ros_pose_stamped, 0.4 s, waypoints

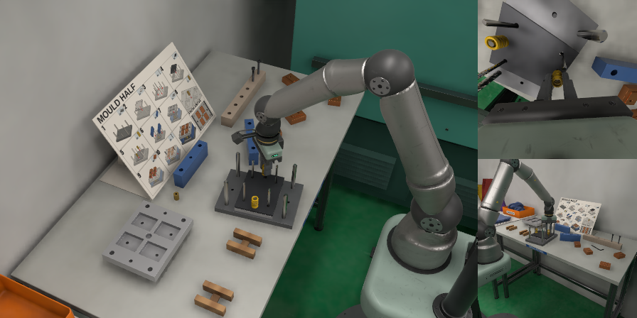R 506 -54 937, 0 0 -100, 71 -70 0, 18. Base. Camera 146 870 1991, 30 -63 -72, -90 -43 0
pose: {position: {x: 0.5056, y: -0.0536, z: 0.9375}, orientation: {x: 0.922, y: 0.387, z: 0.000, w: 0.000}}
gripper: {position: 0.0181}
base: {forward: 0.0000, left: 0.0000, turn_left: 0.000}

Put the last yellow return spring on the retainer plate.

pose: {position: {x: 0.5057, y: -0.0538, z: 0.9232}, orientation: {x: 0.922, y: 0.387, z: 0.000, w: 0.000}}
gripper: {position: 0.0000}
base: {forward: 0.0000, left: 0.0001, turn_left: 0.000}
